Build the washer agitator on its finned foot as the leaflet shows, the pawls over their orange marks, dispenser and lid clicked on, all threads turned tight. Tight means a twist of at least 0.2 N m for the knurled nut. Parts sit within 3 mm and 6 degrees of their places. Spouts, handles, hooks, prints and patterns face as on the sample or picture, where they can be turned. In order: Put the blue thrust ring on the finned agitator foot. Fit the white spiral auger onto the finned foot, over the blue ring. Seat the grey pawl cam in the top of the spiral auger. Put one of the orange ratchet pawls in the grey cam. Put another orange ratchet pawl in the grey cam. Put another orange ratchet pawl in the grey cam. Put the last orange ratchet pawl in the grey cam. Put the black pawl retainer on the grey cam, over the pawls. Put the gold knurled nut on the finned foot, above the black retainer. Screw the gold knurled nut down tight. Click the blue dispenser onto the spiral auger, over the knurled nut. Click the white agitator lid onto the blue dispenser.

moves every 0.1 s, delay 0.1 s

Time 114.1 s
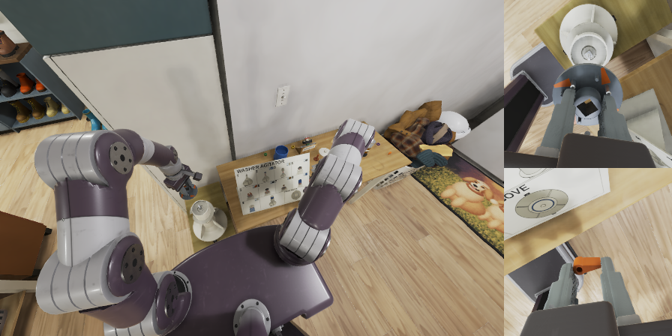C555 R575707346500600500600500504027e572582340 L429658338500600500540500592027e436547294

hold
hold
hold
hold
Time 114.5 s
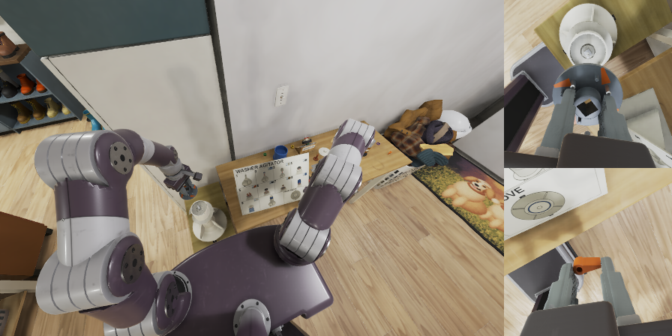C555 R574708345500600500600500504027e570581339 L428658338499600500540501592027e434547293

hold
hold
hold
hold
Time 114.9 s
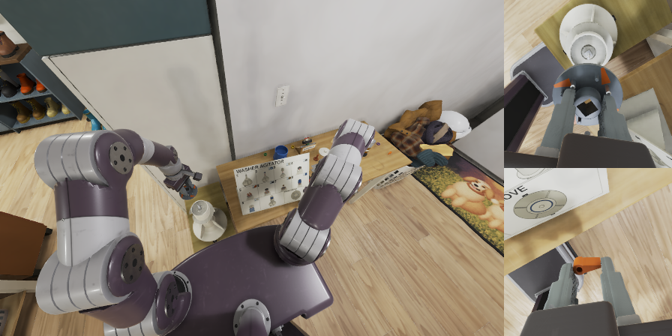C555 R574708346500600500600500504027e570582340 L429658338499600500540500592027e435547293

L499506498
L498515498
L498526498
L499534499
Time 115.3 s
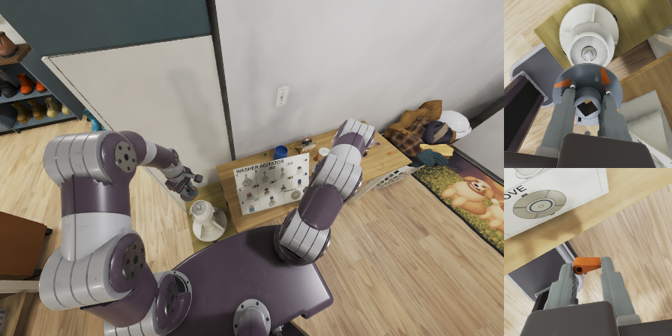C555 R574708346500600500600500504027e570581340 L428665337500600499540501592027e434551297

L499540499
L499543498
L499542498
L499537498
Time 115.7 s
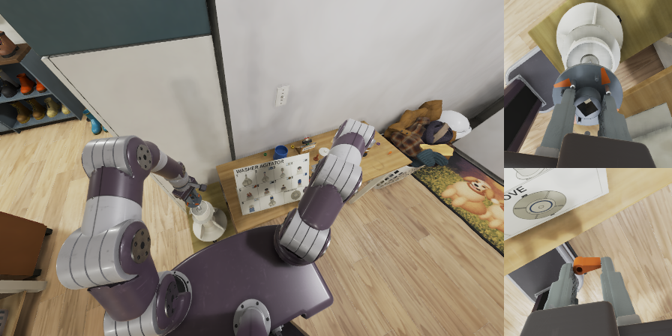C555 R574708345500600500600500504027e570581339 L428683337499600499540501592027e432563306

L499528498
L499518499
L499509499501500500500
hold
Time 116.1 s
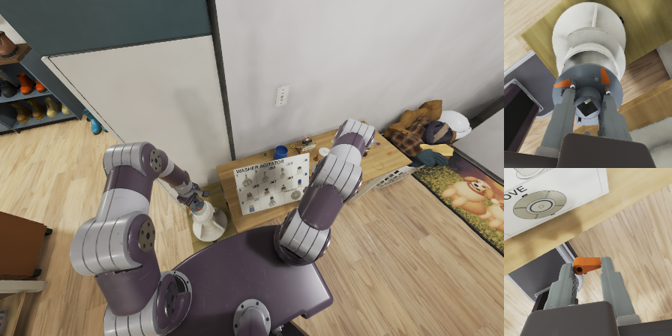C555 R574708345500600500600500504027e570581339 L428693337499600500540500592027e432571310

hold
hold
L501509499
L502518500
L501521500
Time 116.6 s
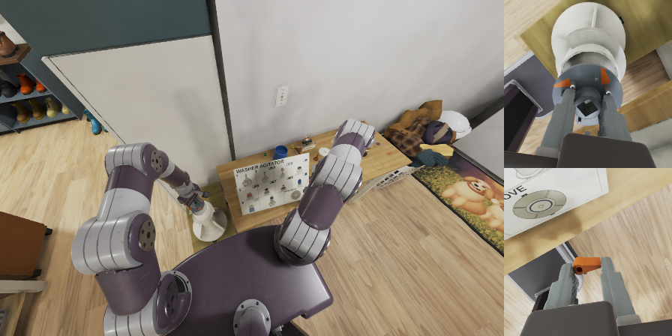C555 R574708346500600500600500504027e570581340 L428696337499600500540500592027e432574312

L500519499
L499511499
L499503499
hold
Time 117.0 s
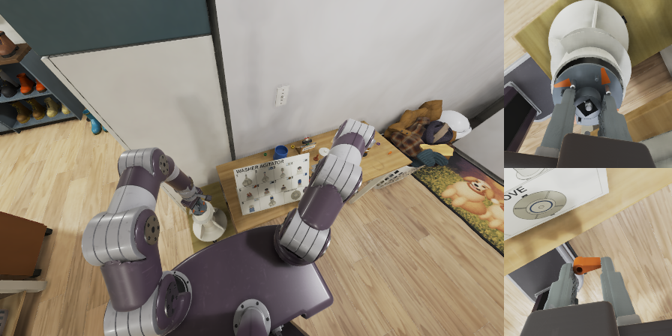C555 R574708345500600500600500504027e570581339 L428703337499600500540500592027e432579313

hold
hold
L500501499
L500502500
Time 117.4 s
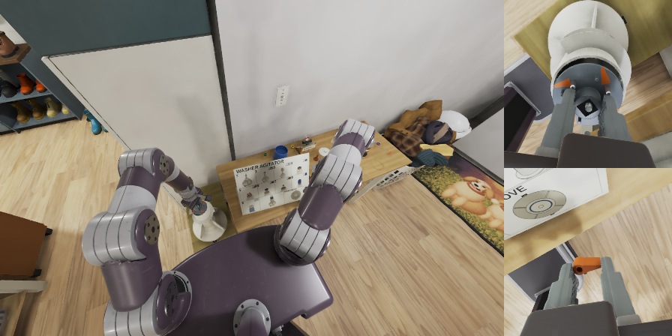C555 R574708345500600500600500504027e570581339 L428703337499600500540500592027e432580313

L500503500
L499504499
L499504499
L500504499
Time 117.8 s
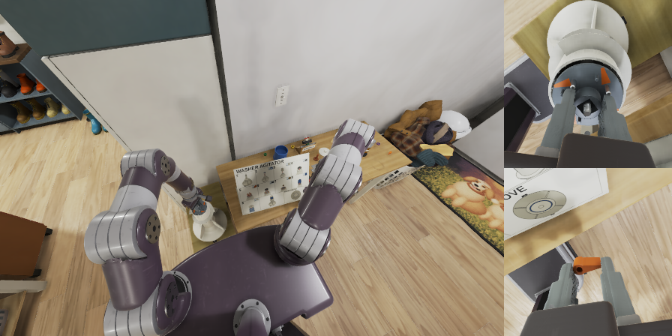C555 R574708345500600500600500504027e570581339 L428705338499600500540500592027e432581314

L500504499
L500504499
L500505499
L500504499
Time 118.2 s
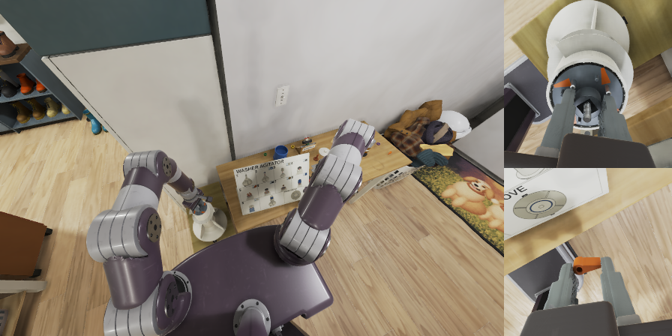C555 R574708346500600500600500504027e570581339 L429707338499600500540500592027e432584315

L500502499
hold
hold
hold
R490497498 L500499499500500500513
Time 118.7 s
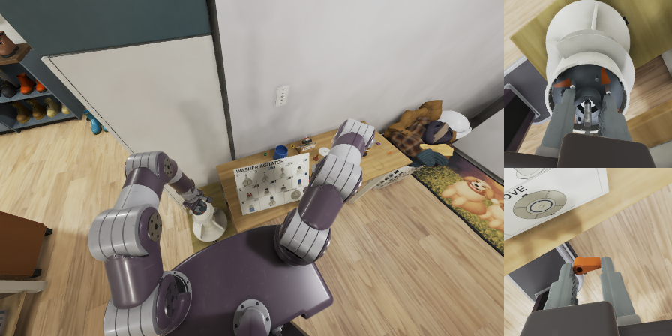C555 R574708345500600500600500504027e571581339 L429708337499600500540500592027e432584315

R479495497
R466493495
R455491493 L499498499
R448490493 L499493499
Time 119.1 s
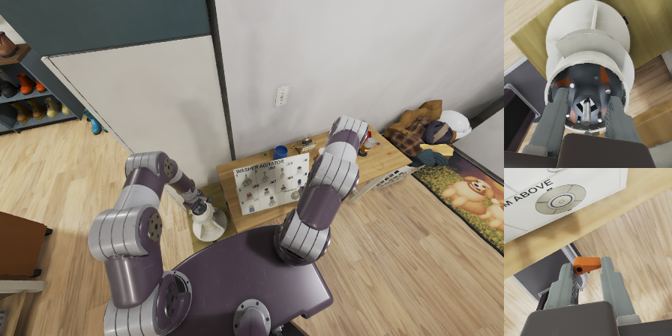C555 R563706344500600500600500504027e559578343 L428708337499600500540501592040e431584315

R446490493 L499486498
R446490492 L498475498500499500500
R446490492 L496466501500497500500
R445489493 L488462504500493499500
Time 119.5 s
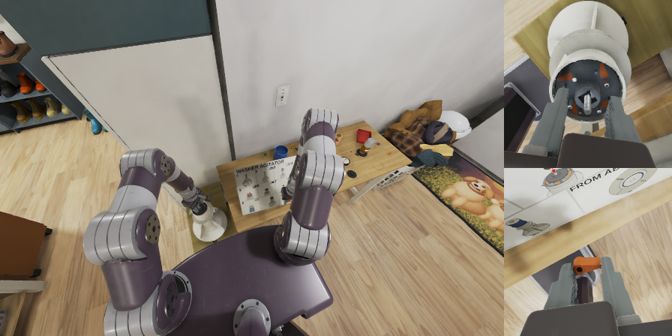C555 R540701342501600500600499504027e537575347 L428700338499600500539500592040e432575312

R445489493 L478462508500488499500
R445490493 L471463511500484500500
R445490493 L468463514499482500500
R445490493 L467463514499481500500
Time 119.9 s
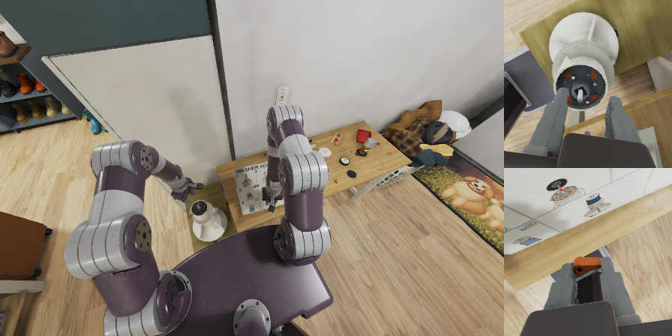C555 R516697339501600500600499504027e511570343 L419683342500600500520500598040e426565307

R445490492500500502500 L467463514500481500500
R446492493 L469465513500482500500
R446494493 L472468512500483500500
R449496494 L479476509500487500500
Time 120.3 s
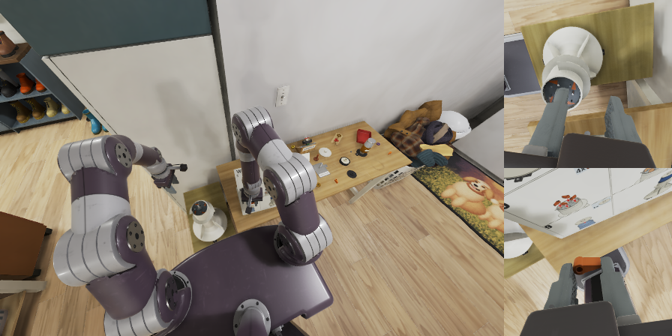C555 R492694337501600501600499503027e492567332 L405668349500600500492500600040e421559303

R452498495 L486485506500492500500
R452498495 L493491503500496500500
R448497494
R445497493
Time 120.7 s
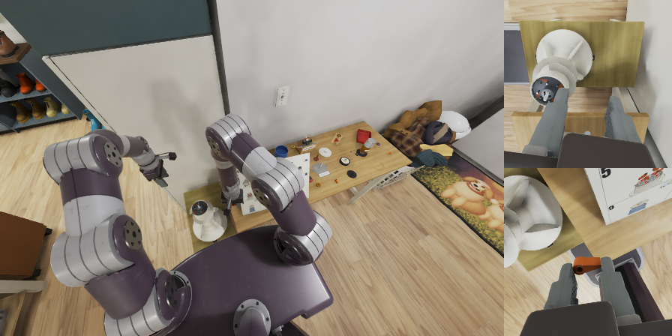C555 R471693334500600500600500503027e479568323 L399662352501600500481500598040e419559302

R445498492 L501499499500500501500
R446499493500499501500
R447499494
R455502495
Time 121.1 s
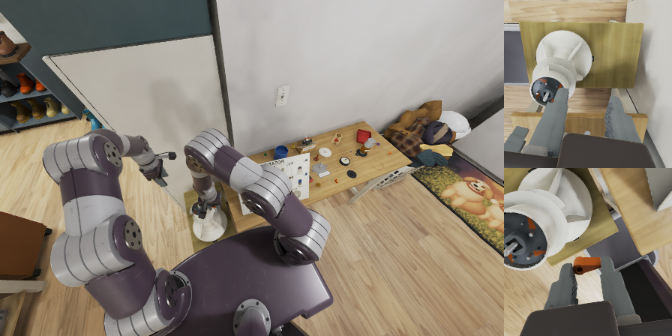C555 R447693332501600501600499504027e469573316 L399662352500600500481500598040e419559303

R466507496
R479512497
R491517499
R498514500
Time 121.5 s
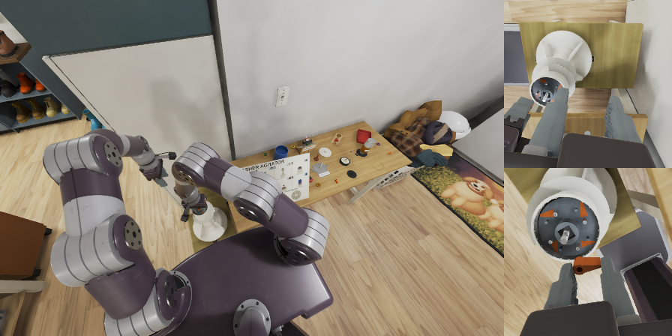C555 R434697330501600501600499504027e464581314 L399662352500600500481500598040e420559303

R500506500
hold
hold
hold
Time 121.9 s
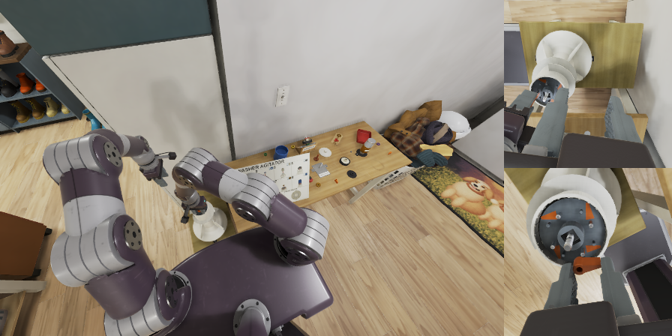C555 R433700330500600501600500504027e464583314 L399662352500600500481500598040e419559303

hold
R502499500
R503499500 L503499500
R503499500
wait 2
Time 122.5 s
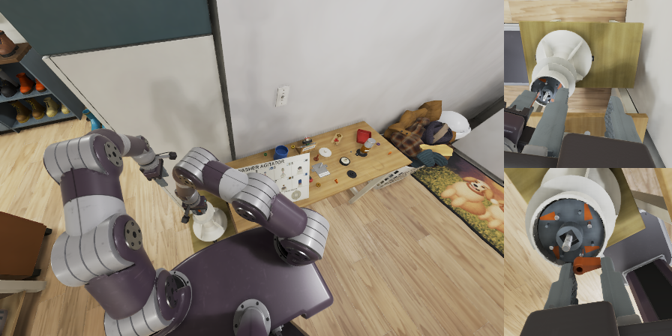C555 R434700331500600501600500504027e464583314 L400662352500600500481500598040e420559303

hold
R501500499500499500500
R502503499500497500500
R502504499500497500500
R502504499500498500500
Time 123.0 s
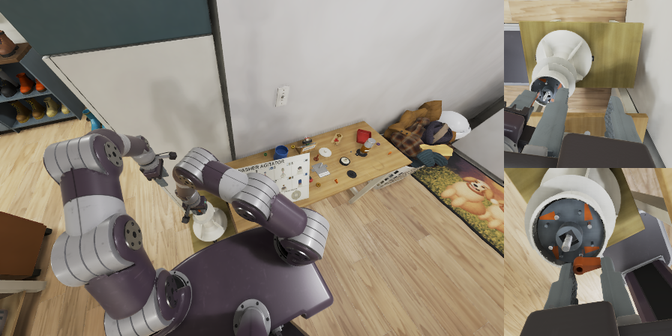C555 R434701330500600501600500507027e464584314 L400662352500600500481500598040e420559303

R502504500
R502504501500499501500
R501504500
R501504499500500500500
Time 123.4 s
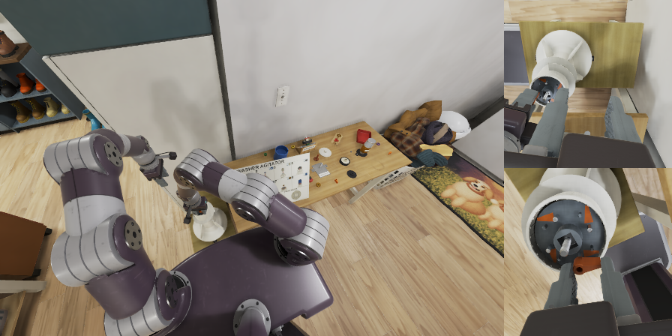C555 R434703331500600501600500509027e464585315 L400662352500600500481500598040e420559303

R501504499
R501504500
R501505500
R502505499
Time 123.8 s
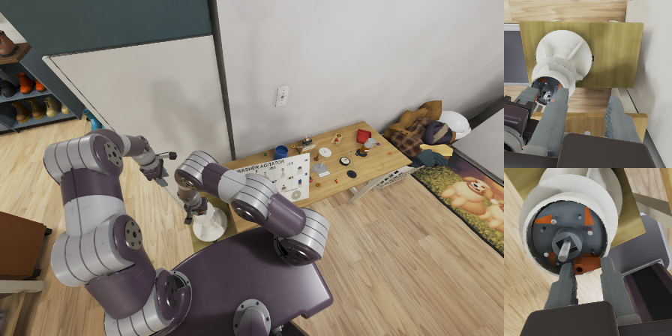C555 R434705331500600501600500509027e463588315 L400662352500600500481500598040e420559303

R502503499
hold
hold
hold
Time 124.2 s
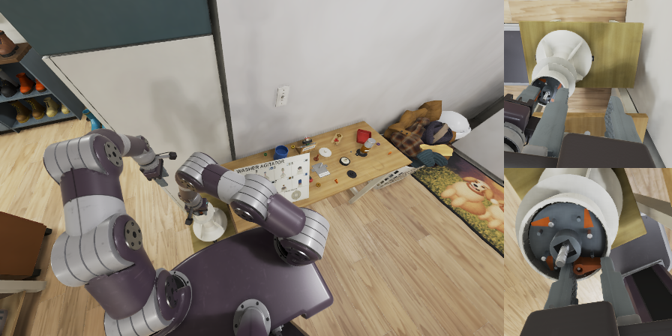C555 R434707331500600501600500509027e463589315 L400662352500600500481500598040e420559303

R501499500500500500510
R501499500500500500507
hold
hold
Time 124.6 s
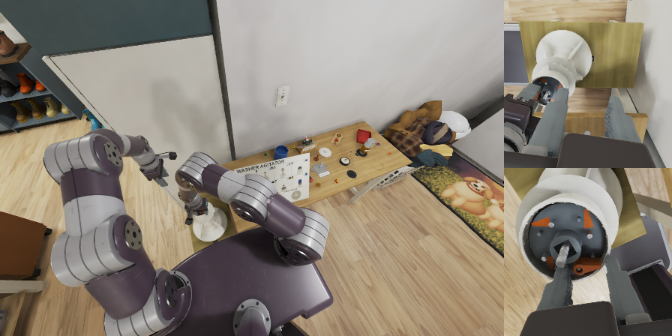C555 R434707331500600501600500509034e463589315 L400662352500600500481500598040e420559303

hold
R501498499
R501495499
R501491499
R502487500
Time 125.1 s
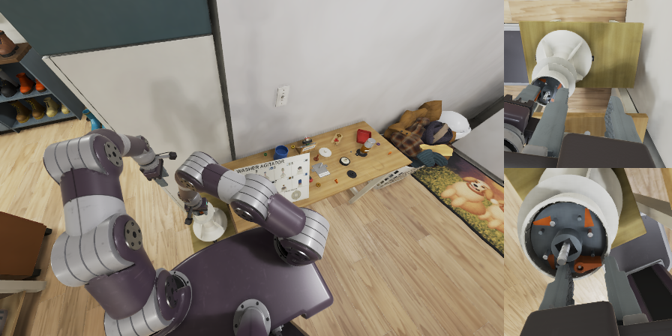C555 R434705331500600501600500509034e463587315 L400662352500600500481500598040e420559303

R505481500
R509474501500499500500
R519477502500498500500
R530484504500497500506
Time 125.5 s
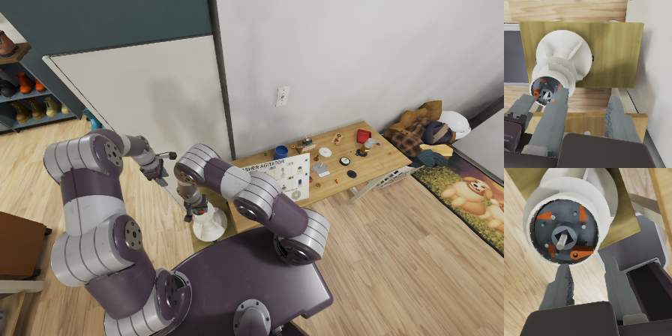C555 R438696331500600501599500510034e467577315 L400662352500600500481500598040e420559303

R541492507500496500500
R549498508500495499500
R552501508500495499500e517490520 L507501497e500502501
R553501508500495499500 L515504494
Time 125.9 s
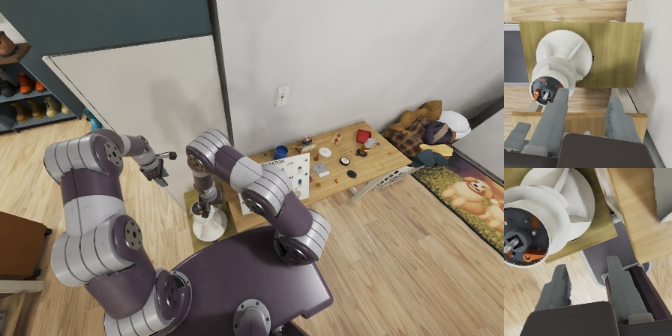C555 R458695334500600500598500517040e475571322 L400663352500600500481500598040e420559302

R553501508500495500500 L525509489
R553502508500495500500 L535513485
R553503508500495499500 L542515482
R553505508500494499500 L545517481
